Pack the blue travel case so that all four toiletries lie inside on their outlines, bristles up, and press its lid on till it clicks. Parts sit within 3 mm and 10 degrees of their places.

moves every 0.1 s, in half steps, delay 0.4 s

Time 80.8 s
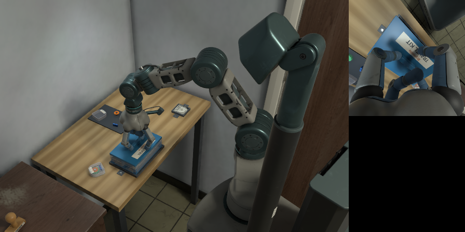C541 R469746492499600500447499415046t500469657i549500657m500534658r524500599e531648472

R500494500
hold
hold
hold
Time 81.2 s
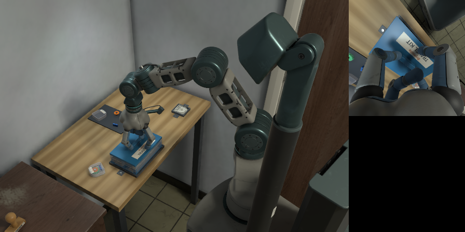C541 R469744492499600500447499415047t500469658i549500657m500535659r524500599e532648472

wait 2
Rt500485499i495500500m500510498r466500546
Rt500470499i507500500m500525498r429500559
R500496500t500460498i520500500m500540496r410500551
R500492500t500463499i532500500m500540499r420500524
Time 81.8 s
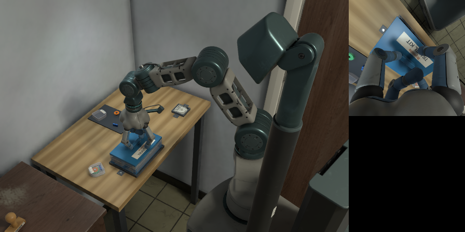C541 R469744492499600500447500415047t500469658i549500657m500535659r524500599e532648472

R500480500t500465500i538500500m500538500r436500504
R500468500t500479502i525500501m500521502r464500501
R500452500504500504500i516500499m500512500r481500499
R502438498508500510500t500495500i507500499m500506500r491500499
